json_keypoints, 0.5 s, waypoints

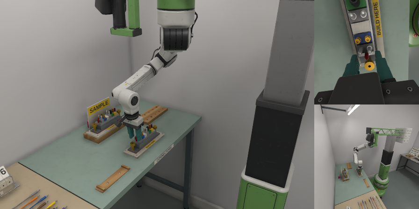R 542 7 884, -1 -14 -99, -100 2 0, 37. Base. Camera -170 939 1614, 48 -77 -43, -85 -53 -1
{"arm": {"points": [542.4, 22.9, 1003.2, 570.1, 6.0, 884.2, 513.3, 7.3, 884.4]}, "base": [0.0, 0.0, 0.000]}

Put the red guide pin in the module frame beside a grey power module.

{"arm": {"points": [542.4, 23.0, 1004.9, 581.5, 5.9, 885.9, 501.7, 7.7, 886.2]}, "base": [0.1, 0.0, 0.000]}
